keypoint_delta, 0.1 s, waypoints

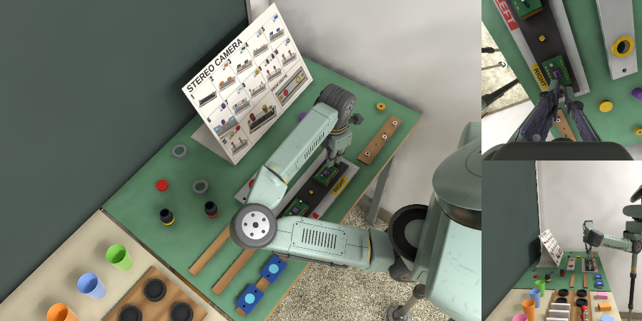R 133 1099 695, 0 100 0, -47 0 88, 11. Base. Camera 2007, -10 84 54, 99 11 0

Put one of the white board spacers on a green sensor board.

R500520500498500504502500496 B500500500
